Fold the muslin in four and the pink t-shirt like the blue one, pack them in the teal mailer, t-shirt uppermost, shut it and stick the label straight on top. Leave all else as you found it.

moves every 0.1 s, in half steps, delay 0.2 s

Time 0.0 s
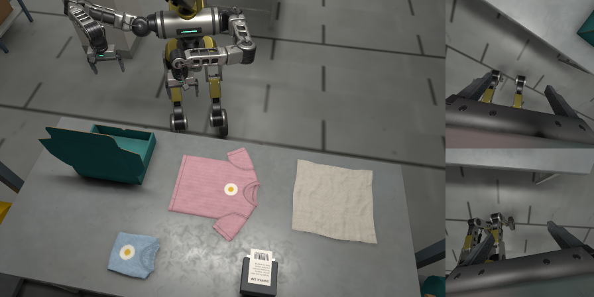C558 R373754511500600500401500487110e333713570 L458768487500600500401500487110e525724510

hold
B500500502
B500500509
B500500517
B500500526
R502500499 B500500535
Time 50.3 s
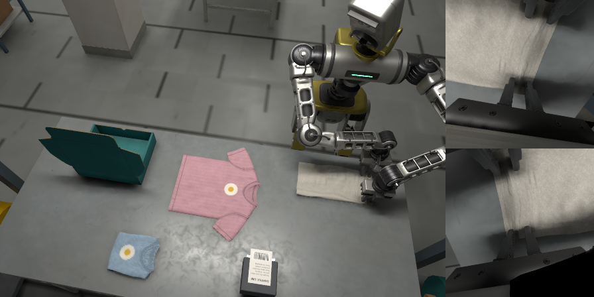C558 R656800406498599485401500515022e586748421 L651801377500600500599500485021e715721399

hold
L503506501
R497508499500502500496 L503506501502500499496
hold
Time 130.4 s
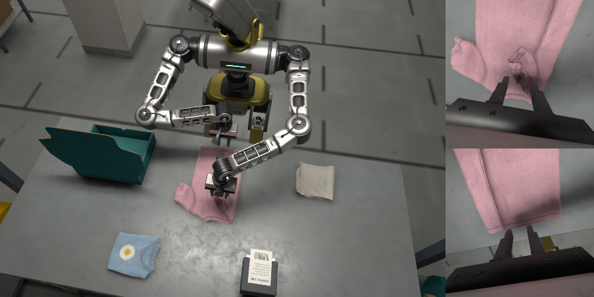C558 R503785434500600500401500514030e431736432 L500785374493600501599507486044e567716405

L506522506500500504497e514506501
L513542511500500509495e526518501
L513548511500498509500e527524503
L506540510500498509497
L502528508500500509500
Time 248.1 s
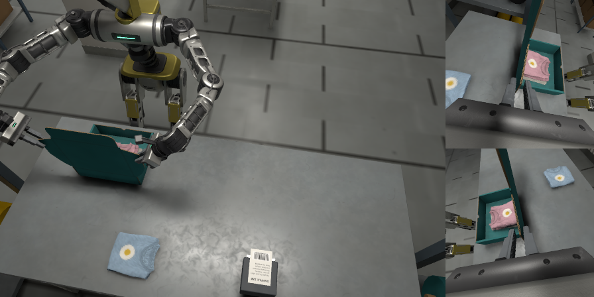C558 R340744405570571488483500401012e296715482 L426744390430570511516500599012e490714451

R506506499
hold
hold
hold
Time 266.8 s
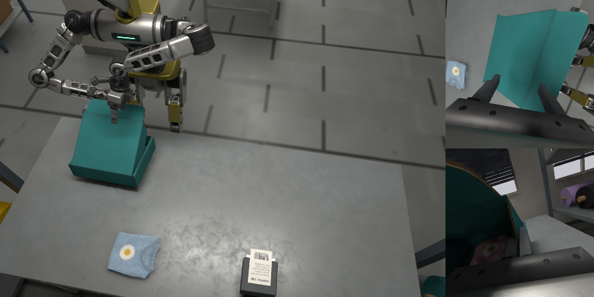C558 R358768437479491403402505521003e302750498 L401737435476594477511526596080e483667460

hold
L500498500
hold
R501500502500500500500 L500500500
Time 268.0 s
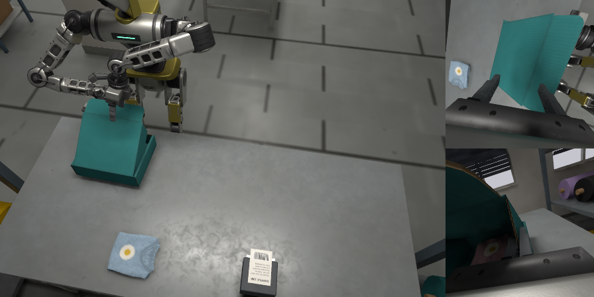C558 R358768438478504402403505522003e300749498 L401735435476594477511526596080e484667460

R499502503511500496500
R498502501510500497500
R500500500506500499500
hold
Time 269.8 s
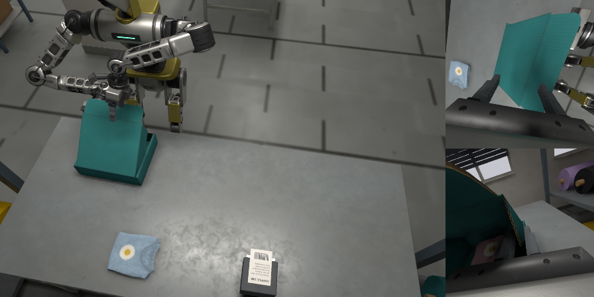C558 R358769438479513403402505521020e299748499 L401735435476594477511526596080e484667460

R497498495483496510500
R495498496480496509500
R495498496480496509500
R495500496486498508500
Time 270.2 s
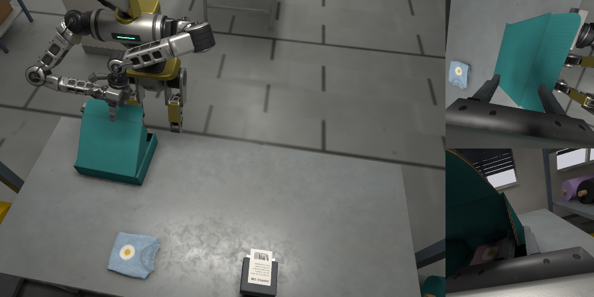C558 R358768438482497402402501518020e299748499 L401735435476594477511526596080e484667460

hold
hold
hold
R500500500499500498497 L474502508499500498504
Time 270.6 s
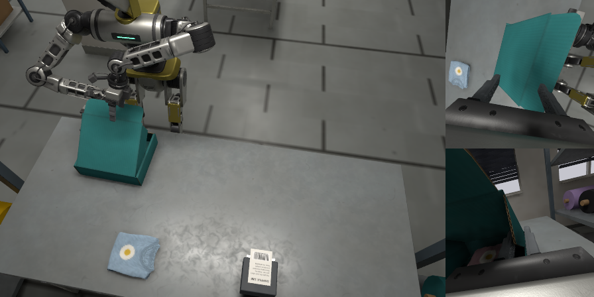C558 R357768437483490402401499517020e299748499 L401735435476594477511526596080e484667460

R500502500 L450502517500502496508
R498504501 L437502520500502493500e428484491
R498504501498500501497 L437502520501500495504e428486495
R501504502 L440502520500500496500
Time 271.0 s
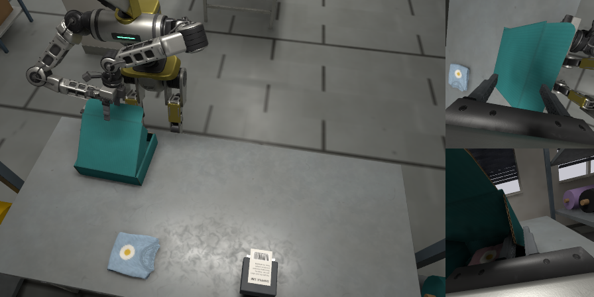C558 R357768437483490402401500517017e299748499 L392735438478595477512526596088e474665458

R501504502500500500496 L440504520500502496503
L438504521501502497500
R500504500 L442502519501502497500
R500502500497500499500 L465500511
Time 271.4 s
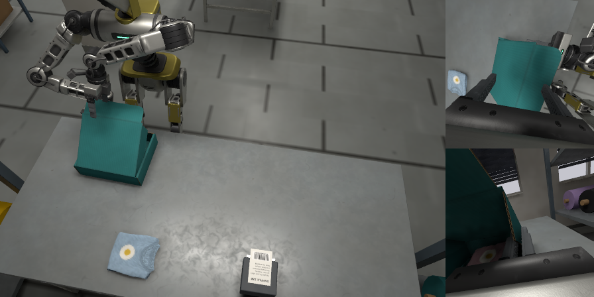C558 R357769437483489402401499517009e300749499 L379736442481596478514525596095e459664457

hold
R500500500500500500500 L502500499500500500500
hold
R500500500500500500497
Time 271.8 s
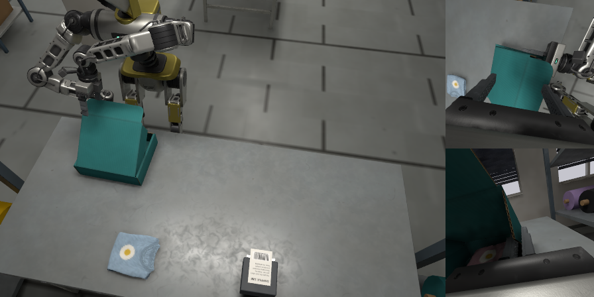C558 R357769437483488402401500517009e300749499 L375736444482596478514525596095e454664458

R500500500
R500500500500500500497 L500500500
hold
hold
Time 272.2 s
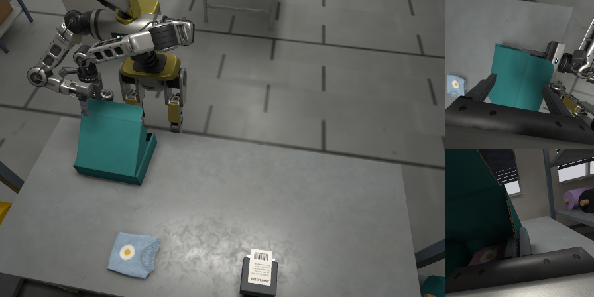C558 R357769437483488402401500517003e300749499 L375736444482596478515525596095e454665458

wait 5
L500508500e497498502
L500518500502500499500e495502499
L499520503e496504498
L500520504
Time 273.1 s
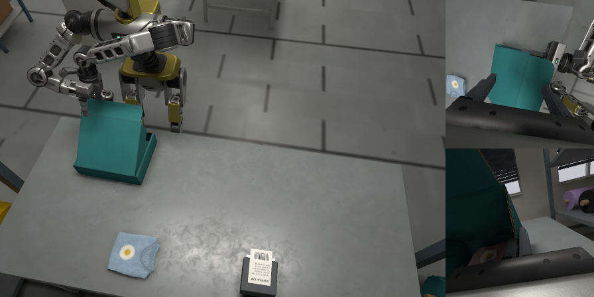C558 R357769437483489402401499517002e300749499 L375738444483596479515524596095e454665457

L501520506
L501520506
R500500500 L501520506
L502520503
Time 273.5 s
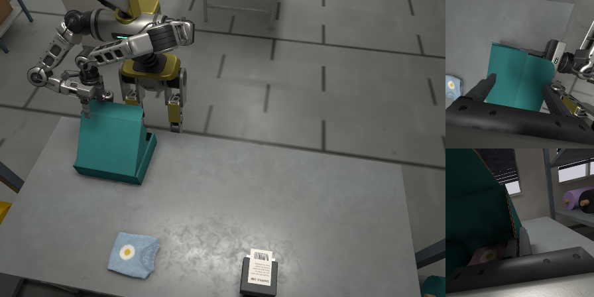C558 R357770437483488402401499517002e300749499 L375741445483596479515524596095e453665457

L501522502
L501522502
L502522499
L502522499
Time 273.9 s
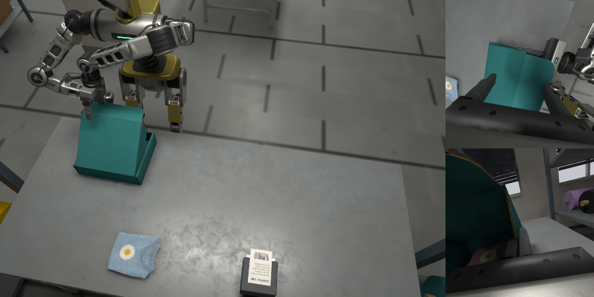C558 R357770437483488402401499517002e300750499 L375745446483596479515523596095e452667456

L501522497
L501520497
L501514497
L501508497498500501500
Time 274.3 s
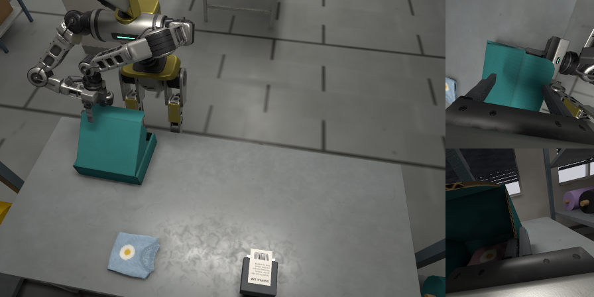C558 R357770437483488402401499517002e300750499 L375748445483596479515523596095e452668455

hold
hold
L501512497
L500520496e491500500
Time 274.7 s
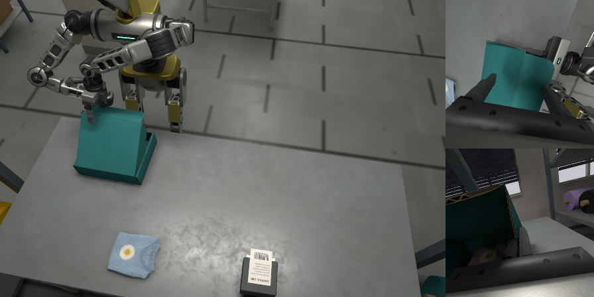C558 R357770437483488402401499517002e300749499 L375749445482596479514523596095e451669455

L501522495e491502500
L501520495497500499500
L500522493
L500520491
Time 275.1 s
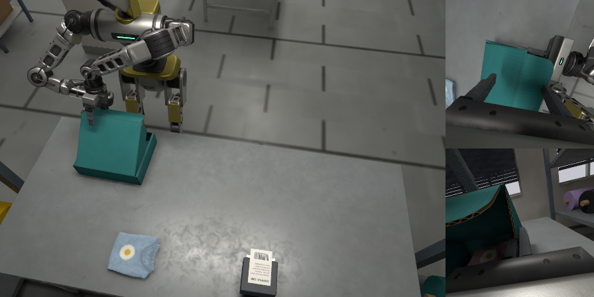C558 R357770437483488402401499517002e300750499 L375752444482596479514524596094e450670455

L499518489
L500518488
L499518487
L499516487
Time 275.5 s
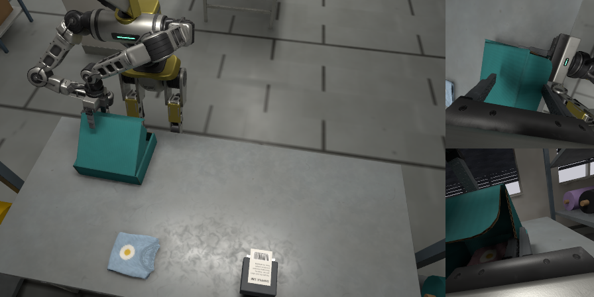C558 R357770437483488402401499517002e300749499 L374755442482596479514524596095e449672454

L498514485
L498512485
L497512483
L497512483
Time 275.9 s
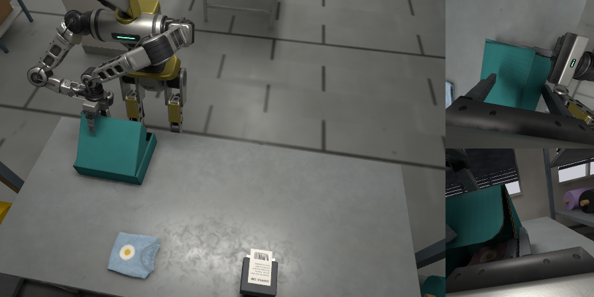C558 R357770437483488402401499517002e300749499 L374758440483596479514524596095e449673453

L497510483
L497508483
L498506488
hold
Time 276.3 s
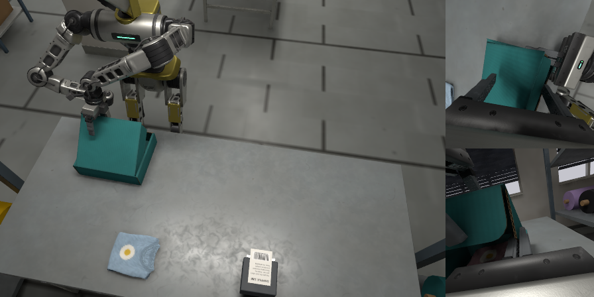C558 R357770437483488402401499517002e300749499 L374760437483596479515524596095e448676452

hold
hold
L500502491495498503500
L498502485492498502500
L497500483492498502500
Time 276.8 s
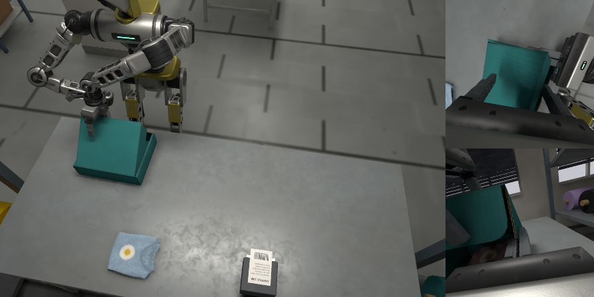C558 R357770437483488402401499517002e300749499 L373760436483596479514524596095e448676452

L497500483489500501500
L497498483489500501500
L498498485489498501500
L497496483489498504500e493486508
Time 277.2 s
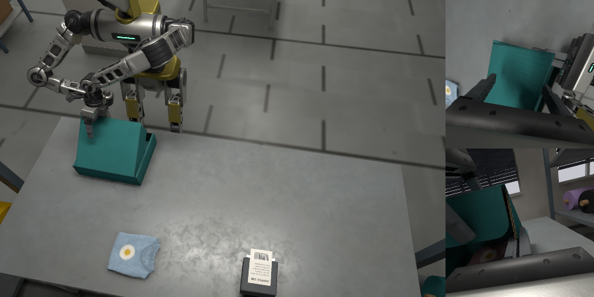C558 R357769437483488402402499518002e300749499 L373760434482594473513530595095e448675452

L498494485489498504500
L498494485489498501500
L498494488489498501500
L498492488488498502500
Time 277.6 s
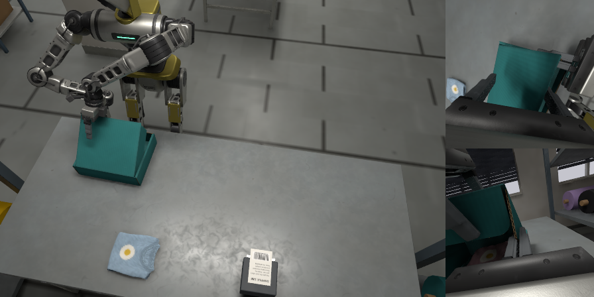C558 R357769437483489402402499518002e300749499 L373759431480592467512536593095e446673454

L498492488489498501500
L499494489492498502500
hold
hold
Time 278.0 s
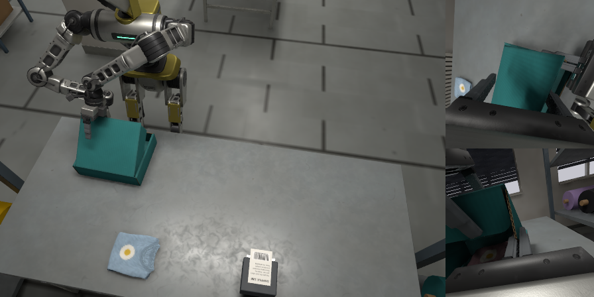C558 R357769437483489402402499518002e300749499 L372758430480590461511542590095e445672455

L500500504503500498500
L502502512510500497500
L503500517512500498500
L503498517513502499500
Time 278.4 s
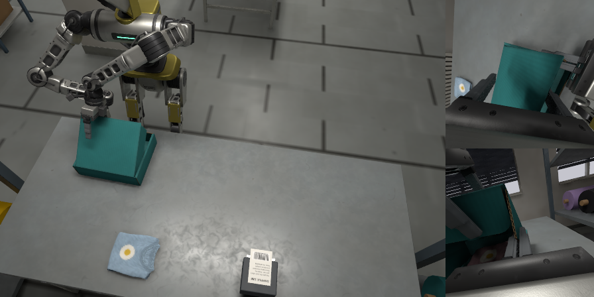C558 R357769437483489402402499518002e300749499 L373759431481591464512538592095e446672454

L503496517512502498500
L503494517511500499500
L503492517511500499500
L503490517511502499500
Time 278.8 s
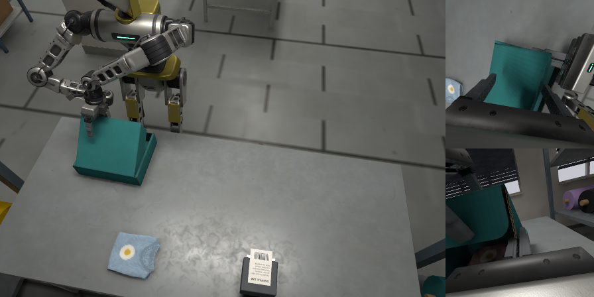C558 R357769437483489402402499518002e300749499 L373758436482595473513530595095e448674453

hold
L499498503
hold
L500500500500500500500
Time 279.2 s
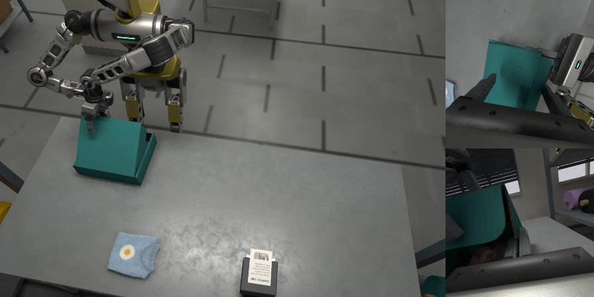C558 R357769437483489402402499517002e300749499 L374757438482596478514525596095e449674453

L500500500502500499500
L498504497511502499500
L497510495521502497500e501530486
L498512492528504496500e498536485
L496512493528504496500
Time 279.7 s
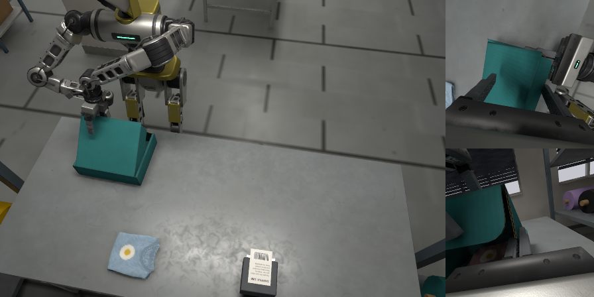C558 R357769437483488402402499517002e300749499 L374757438483597481515521597095e449676452

L496510493527504494500
L496510493527504494500
L495510491528504496500
L496510493526504497500
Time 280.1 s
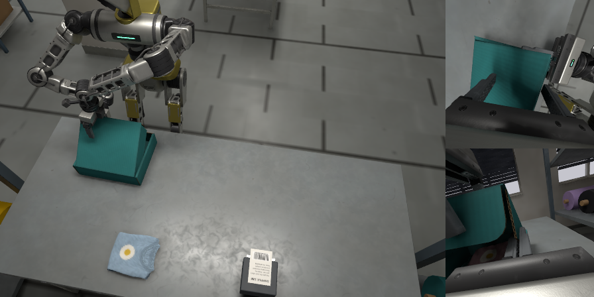C558 R357769437483489402402499518002e300749499 L373760437487599505518497598095e447686448

L497506495517502497500
hold
L500506500
hold
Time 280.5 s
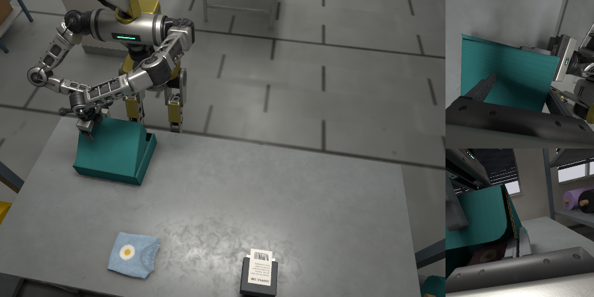C558 R357770437483488402402499518002e300749499 L373761436490597520520482596095e445692448

R501500502502500499510
R500500500502500499508
R500500500502498499516
hold
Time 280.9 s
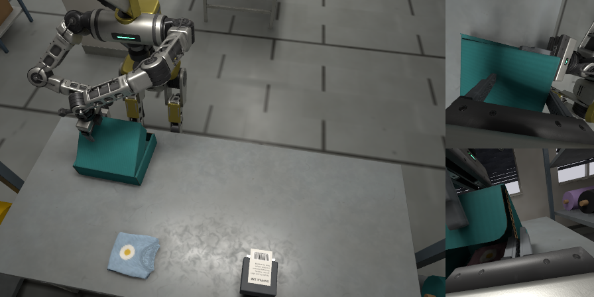C558 R357770437483488402402499518011e300750499 L373761436490597520520482596095e445692448

R499500503501498502500
R502502524e499500503
R507506549
R512508562e503526533
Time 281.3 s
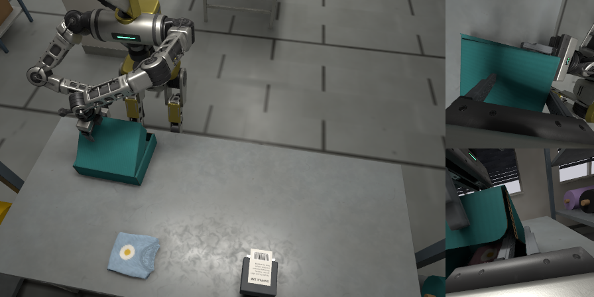C558 R357770440484489402401498516020e299749500 L373761436490597520520482596095e445692448

R510508561e499532551
R489502541506496506500e476504555
R466494517513488511500
R438486505516486512500
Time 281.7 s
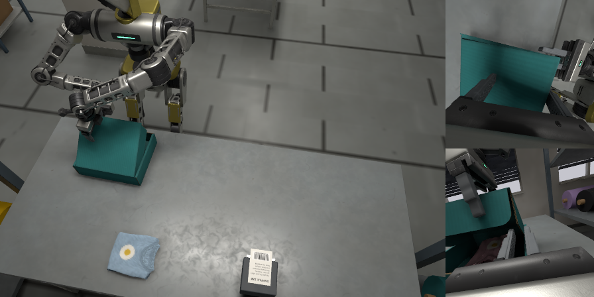C558 R359771451485490402401498516020e299753506 L373761436490597520520482596095e445692448

R420480504516486512500
R440484504511490507500
hold
hold
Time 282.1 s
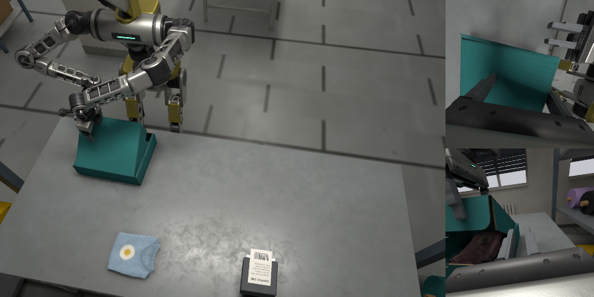C558 R345768453495500400401488505020e286739517 L373761436490597520520482596095e445692447

R500500500
L500506500500500500500
L502514503494500501500
L502526508485498502500
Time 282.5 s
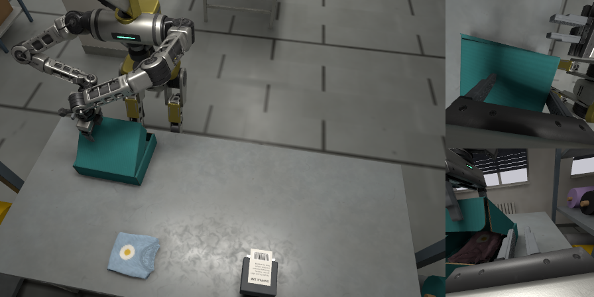C558 R344767453496501400401488504020e283735520 L373761436490597520520482596095e445692447

L503532510480496502500
L506530510481496504500e508480502
L505528509483498503500
L505528509483498503500
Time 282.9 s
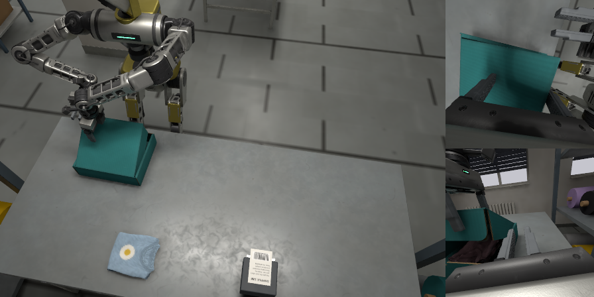C558 R344767453495501400401488504020e283735520 L373766437488599509519494598095e446690447

L503526510488498502500
L505520509492498502500
L504518507494498501500
L502514503493498500500
